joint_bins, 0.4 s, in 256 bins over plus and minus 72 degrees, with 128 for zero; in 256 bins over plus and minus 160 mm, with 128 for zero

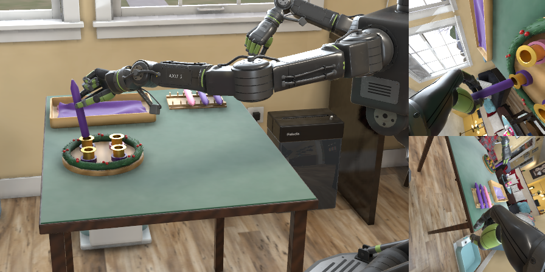R joints 70 29 -48 58 88 -82 -75, 622 -177 100, 24 1 -97, -1 100 0, 5, tips 15 32 124, 16 61 125, 6 44 74, -10 40 66, -22 39 60. L joints 79 71 -84 66 70 -16 -54, 638 623 148, 57 69 -45, -77 64 1, 15, tips 15 -32 124, 24 -62 125, 7 -63 125, -10 -43 56, -22 -41 51. Torso joints 306. Base. Camera -649 1692 720, 58 -72 -38, -78 -63 1

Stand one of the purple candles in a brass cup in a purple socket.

128 128 128 128 128 128 128 14 128 128 128 128 128 128 128 128 128 128 128 128 128 128 128 126 128 128 127 127 130 130 1 129 127 128 128 129 128 128 128 128 128 128 128 128 128 128 128 128 128 128
